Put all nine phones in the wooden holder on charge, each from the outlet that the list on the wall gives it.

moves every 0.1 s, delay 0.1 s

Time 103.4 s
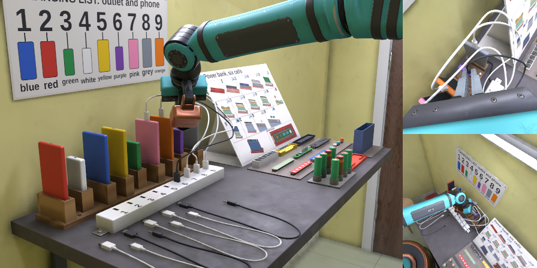C514 R486555532490579560599499516007

R494502504
R498502501
R500503500
R501503500
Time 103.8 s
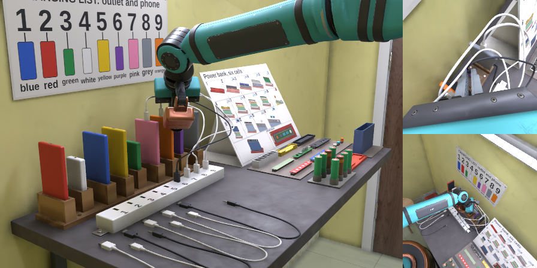C514 R481556535490579560599500516007

R501503500
R501503500
R501503500
R501504500
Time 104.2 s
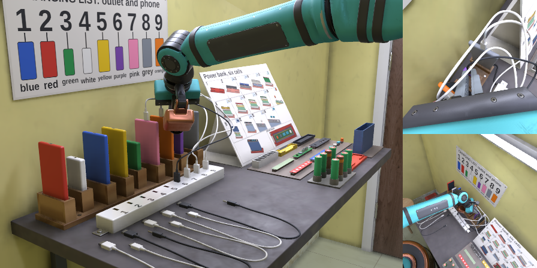C514 R481558535490579560599500516007

R501505500
R500506500
R500507500
R501507500
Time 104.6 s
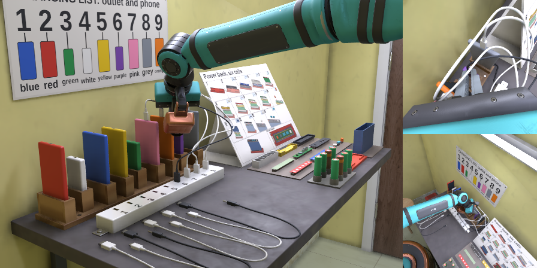C514 R482559535490579561599500516007

R501508500
R501510500
R500511500
hold
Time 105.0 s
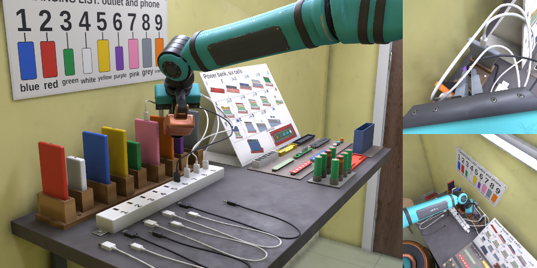C514 R481560535490578561599500516007

R501507500
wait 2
R501503501
R501500501498500499514
R501499501
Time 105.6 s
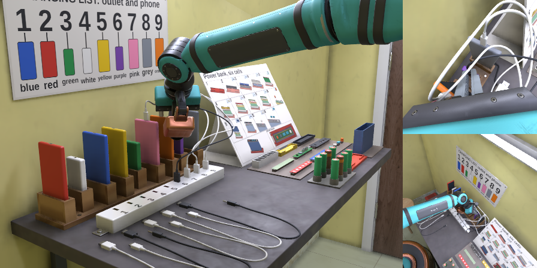C514 R481561535490578561599500516007

hold
hold
R502496497
R504487489
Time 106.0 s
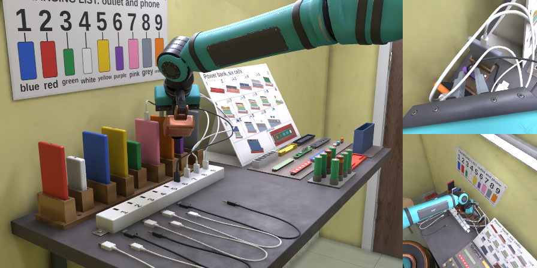C514 R481561535490579560599499517021

R507476478499500500500
R513467463491501499500
R517467453482502498508
R516474452475507497500
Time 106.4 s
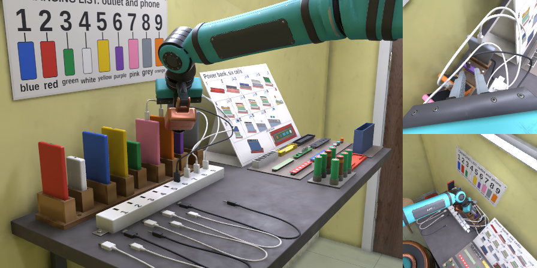C514 R484554528491581558599500516021

R513482455472513498500
R509490462473520499500
R507494466476525500500
R506496470479529502500
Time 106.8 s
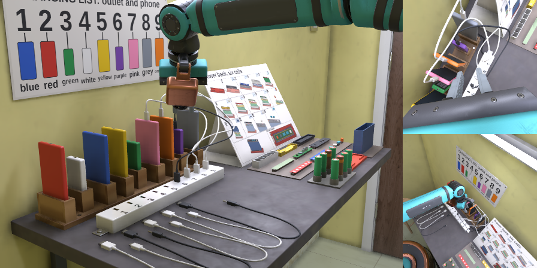C514 R488547512499595531600501502029

R505498472481530503500
R505501474482531505500
R504503475482531506500
R504504476483531508500
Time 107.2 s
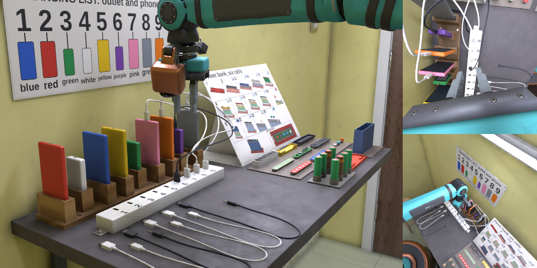C514 R490546503502600509596501471029

R504506476484530510500
R504507477486530511500
R504508477487531513500
R504511478488531514500
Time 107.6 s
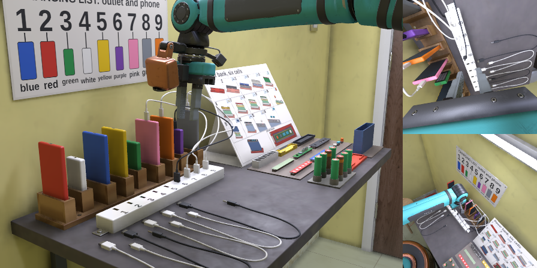C514 R491549494492599490578500437029

R504512478490531515500
R504514479492530516500
R503515480493530516500
R504517481495531517500
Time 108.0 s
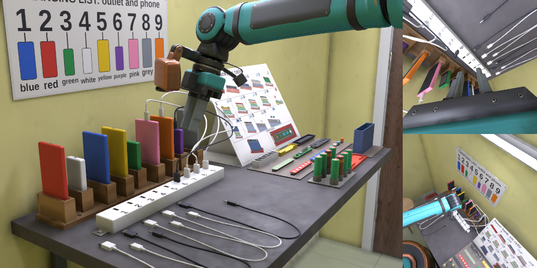C514 R492554485467593484544500410029

R503518482497531516500
R503519483499532515500
R503521485500532513500
R502522487501531510500
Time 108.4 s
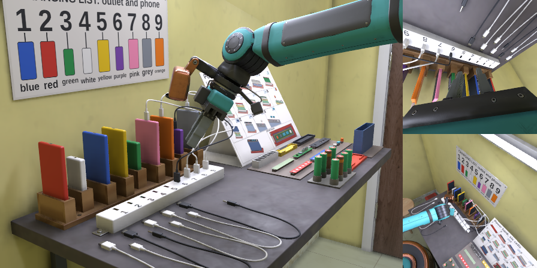C514 R493559480447585494511500401029

R502521488502529507500
R501520490502526504500
R500519492502523502500
R499519493501520501500
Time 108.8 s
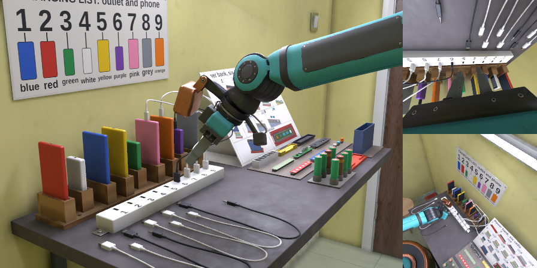C514 R493568475440578519469499405029

R498521494501519501500
R497524496501516501500
R496526498501512500500
R497519500500507500500
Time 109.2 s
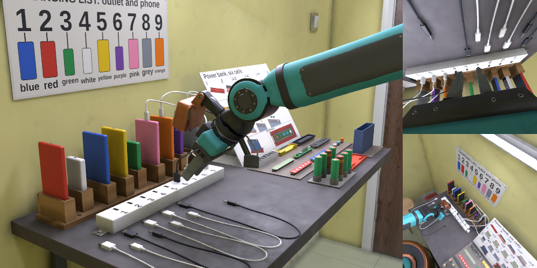C514 R493577473446577534447500415029

hold
hold
R501499499
hold
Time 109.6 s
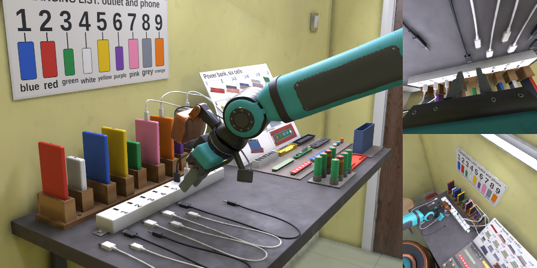C514 R492582473448577537442500418029

R500500499501500501500
R498506501504498505500
R496512502507496509500
R496517503508495513500
R497519502508495513500
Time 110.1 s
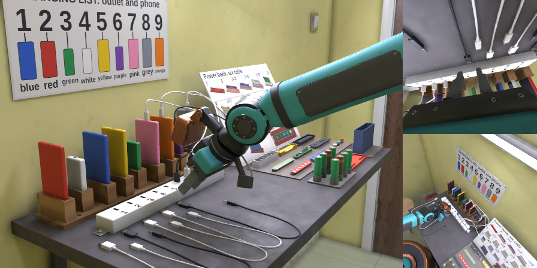C514 R491583473445574538443500418029

R499519501506497510500
R500517500
R500511499501499502500
hold
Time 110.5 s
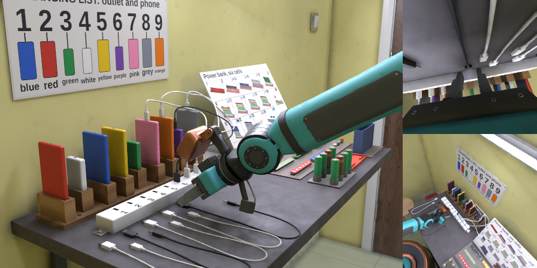C514 R490590474433562541448500415029

hold
hold
hold
R501499500500500500470
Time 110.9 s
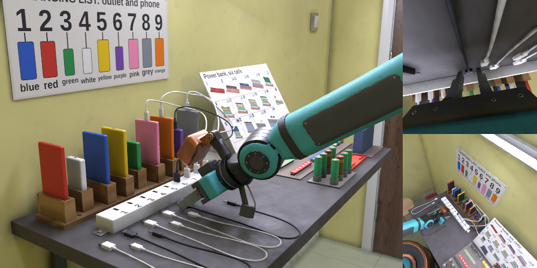C514 R490592474432561541448500414029

hold
hold
hold
hold
hold
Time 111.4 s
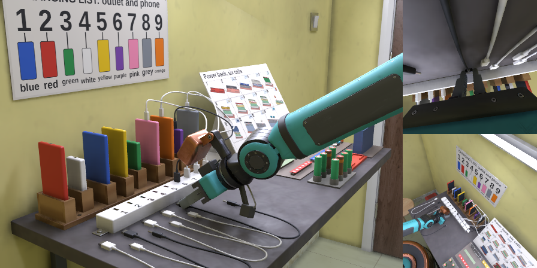C514 R490592474432561541448500414014

R500493501498500496500
R501486502495499492500
R502481504493496487500
R504481506492491486500
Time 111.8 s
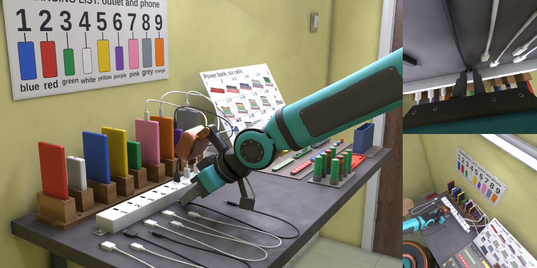C514 R490590474435565539448500414014

R506483509493485486500
R508485511493481487500
R508487512494479486500
R508489512495478484500
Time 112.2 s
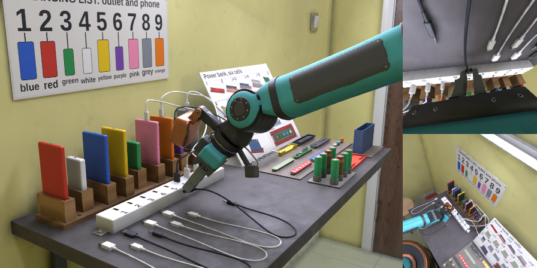C514 R492584478444580521465500406014

R508491512496479482500
R508492512497479480500
R507493511498480479500
R506494510499480478500
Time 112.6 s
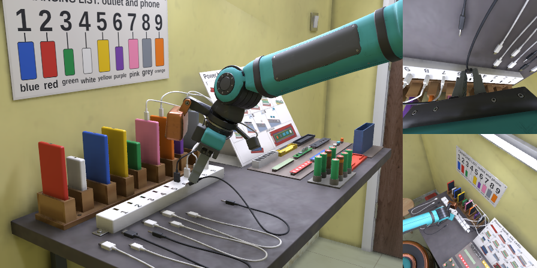C514 R495581482460591504492500400014

R504495508501480479500
R503495506502480479500
R501495504504480479500
R499496502505481479500
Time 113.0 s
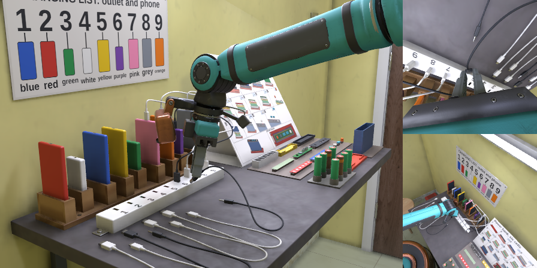C514 R496579485481598498514500401014

R496496499506480479500
R494497497507480480500
R492497495508480481500
R491498493510480481500
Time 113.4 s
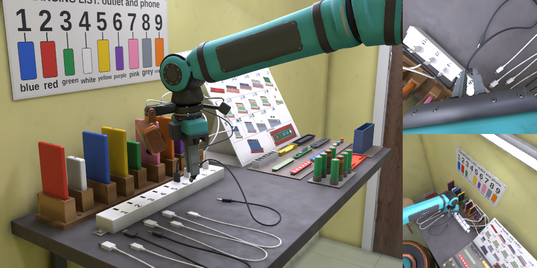C514 R494578485507600503538500408014

R489498491511480482500
R487498490512480483500
R485498489513481484500
R482499488514481484500
